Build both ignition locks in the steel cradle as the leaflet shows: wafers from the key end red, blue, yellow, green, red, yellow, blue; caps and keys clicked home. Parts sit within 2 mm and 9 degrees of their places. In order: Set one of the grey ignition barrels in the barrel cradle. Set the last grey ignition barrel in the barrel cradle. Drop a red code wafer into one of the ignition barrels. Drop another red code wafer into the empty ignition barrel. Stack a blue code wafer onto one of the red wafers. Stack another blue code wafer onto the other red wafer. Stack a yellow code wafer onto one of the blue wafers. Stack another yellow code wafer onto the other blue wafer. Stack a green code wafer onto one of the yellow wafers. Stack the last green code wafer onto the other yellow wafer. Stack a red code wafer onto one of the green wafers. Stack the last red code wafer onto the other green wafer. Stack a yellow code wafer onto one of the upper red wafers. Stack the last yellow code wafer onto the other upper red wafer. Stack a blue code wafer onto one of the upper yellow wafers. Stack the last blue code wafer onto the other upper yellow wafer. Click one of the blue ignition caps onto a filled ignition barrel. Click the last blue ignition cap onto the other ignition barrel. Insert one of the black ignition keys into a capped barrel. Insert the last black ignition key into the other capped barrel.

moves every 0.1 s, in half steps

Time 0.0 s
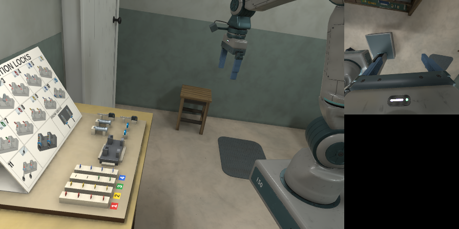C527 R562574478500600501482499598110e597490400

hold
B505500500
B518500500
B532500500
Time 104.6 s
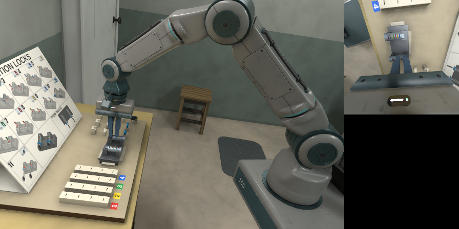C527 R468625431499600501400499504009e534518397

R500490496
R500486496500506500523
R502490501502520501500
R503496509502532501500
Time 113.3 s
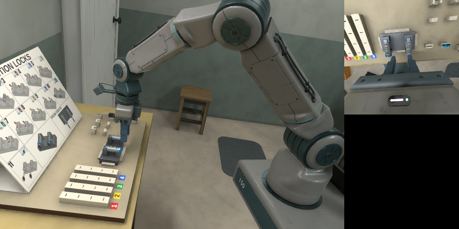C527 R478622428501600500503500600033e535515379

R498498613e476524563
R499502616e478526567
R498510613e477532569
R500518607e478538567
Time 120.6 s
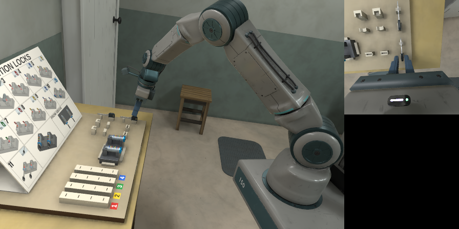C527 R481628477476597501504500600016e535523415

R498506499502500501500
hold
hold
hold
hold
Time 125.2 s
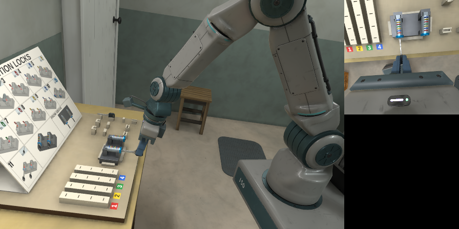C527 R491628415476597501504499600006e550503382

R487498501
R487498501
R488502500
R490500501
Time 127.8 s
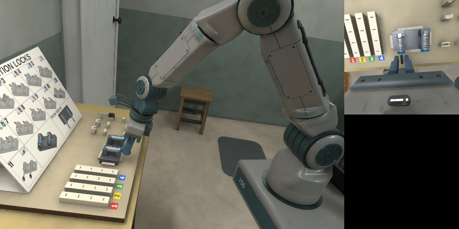C527 R481628415475597502504499600016e545507380

R507480500
R508466503
R496470524
R483484548499500497500
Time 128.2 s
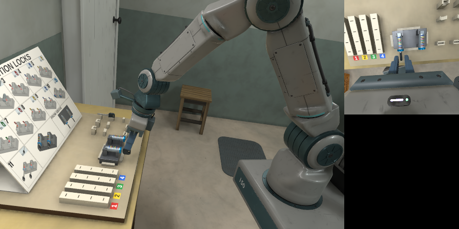C527 R482623417475597502504499600016e548505380

R472494577
R463498593
R461498601e458536547
R461500601e458540547
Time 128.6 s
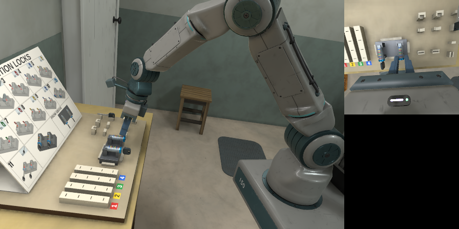C527 R475622435477597501504500600016e540511388

R462500599
R462500599
R462500599
R462502599
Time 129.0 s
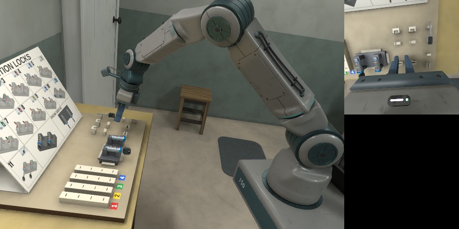C527 R466622456477597501503499600016e532520400

R462508599
R462516595
R470526576
R481530552
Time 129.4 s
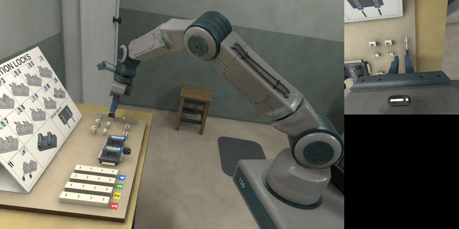C527 R459625475477597501503500600016e526533414

R491522525
R497512508e494512501
hold
R499502497
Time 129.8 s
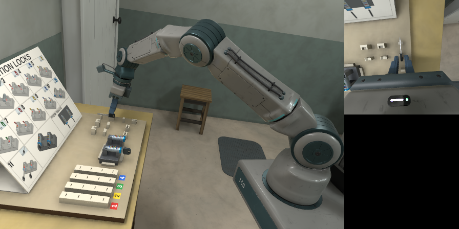C527 R458629478477597501503499600016e525537416

hold
hold
hold
R500516500
R500528500501500503500
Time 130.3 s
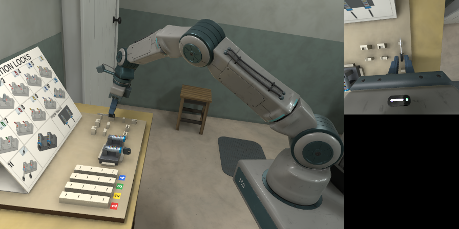C527 R458630478477597502503499600016e524538416

R500526500
R500512500
hold
hold
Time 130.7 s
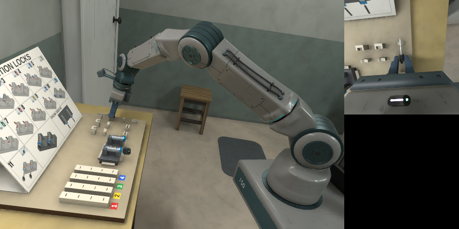C527 R458633478476597502503499600016e524539417

R500500500500500500484
hold
hold
hold
R500498500
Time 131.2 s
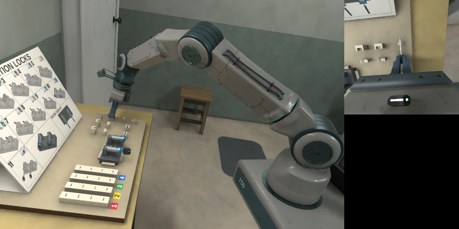C527 R458633478476597502503499600006e524539417

R500488500
R504476498
R526476493
R552486486
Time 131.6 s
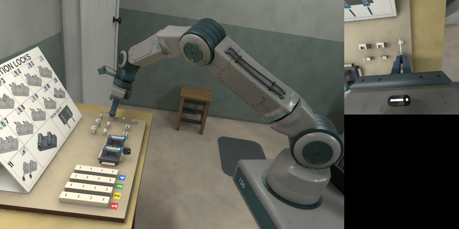C527 R460630477476597502503499600006e526535416

R577492476
R593492467
R599490457e547430468
R597492446
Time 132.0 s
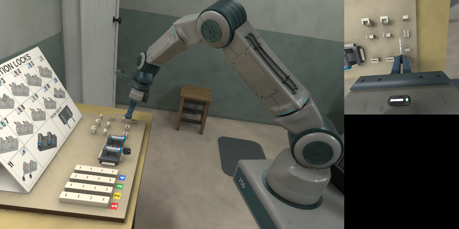C527 R478628471475597502504499600006e535521411

R583496430
R569498419
R551500407
R531502396
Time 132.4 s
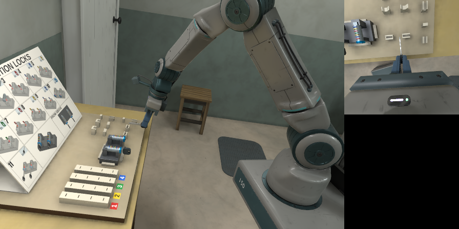C527 R493628455475597502504499600006e545509403

R515502393
R503502397
R498502418
R495500445
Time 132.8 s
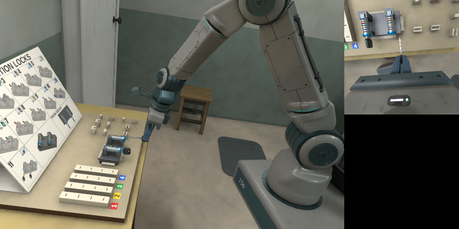C527 R494628434475597502504499600006e549504393

R493500474
R491500492
Re491504492
hold
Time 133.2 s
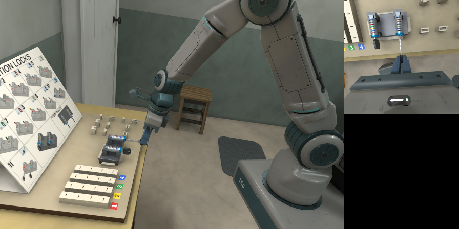C527 R493628431475597502504499600006e549504391

hold
hold
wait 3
R499500502
R497500501
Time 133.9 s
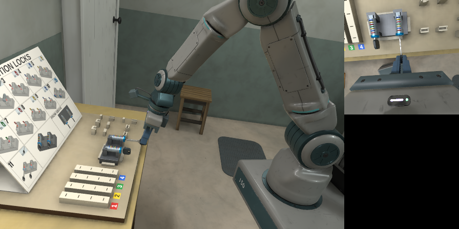C527 R493628431475597502504499600006e548504391

R493500500
R490500501
R490500501
R490500501
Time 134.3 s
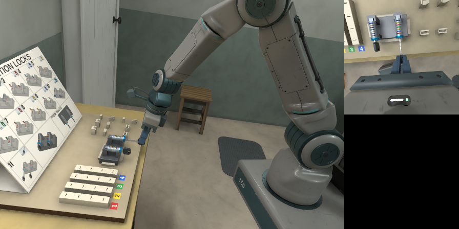C527 R491629431475597502504499600006e547505390

R488498500
R486500500
R486502500
R488502500
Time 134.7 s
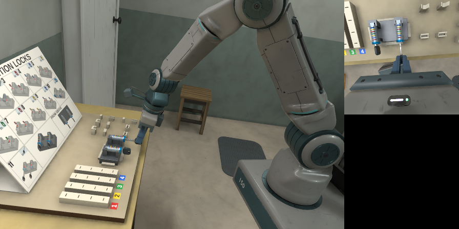C527 R489628431475597502504499600006e546506390

R488500500
R487500501
R486500500
R487500501
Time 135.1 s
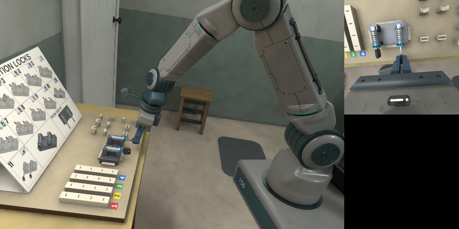C527 R487628431475597502504499600006e545507389

R487500501
R486500500
R483500501
R483500501
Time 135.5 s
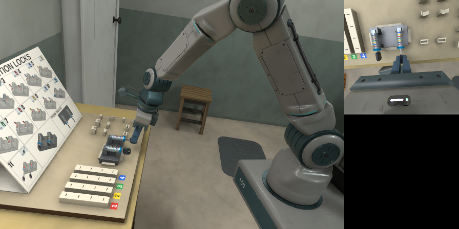C527 R485628431476597502504499600006e543508389

R483500501
R483502501
R486502500
R486502500
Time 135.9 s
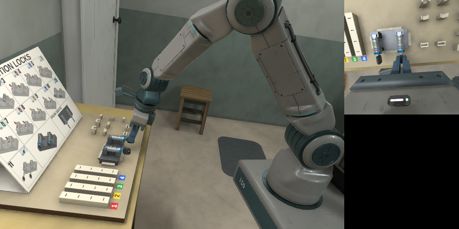C527 R482628431476597502504499600006e542509389

hold
hold
R496502500
R500502500500500500510
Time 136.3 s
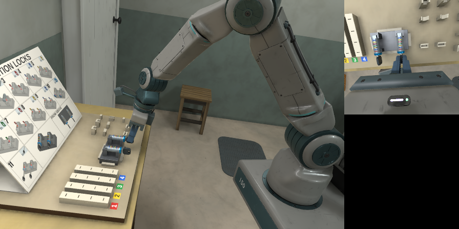C527 R482628431476597502504499600006e542509389

hold
hold
hold
R502496501
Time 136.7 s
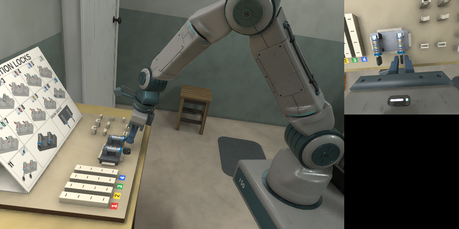C527 R482629431476597502504499600016e542509389

R506480499
R512460496500500500540
R524434485502500501540
R536416473502500501540
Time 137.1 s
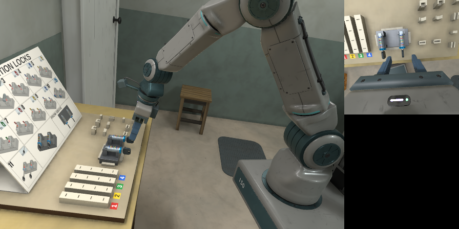C527 R485618429475597502504499600070e548504386

R539412466500500500540
R537422469498500499525
R527444477
R516462486
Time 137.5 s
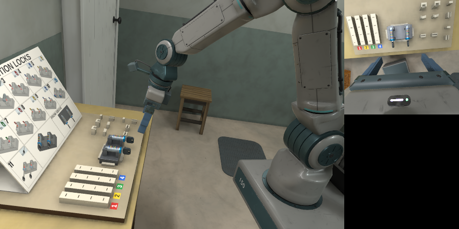C527 R492604423475597501504500600109e564495382

R507480493
R502492497
hold
hold
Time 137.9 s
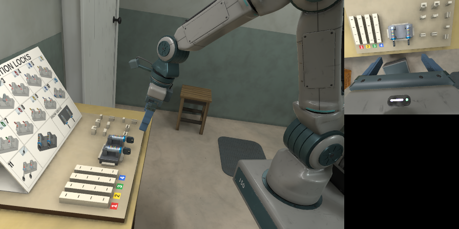C527 R493602423476597501504500600109e566494382

hold
hold
hold
hold
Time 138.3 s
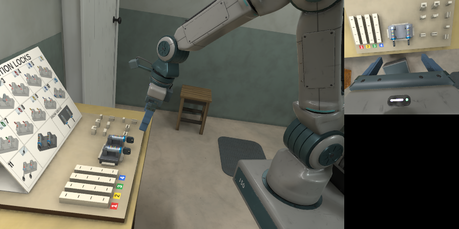C527 R493602423476597501504500600109e566494382

hold
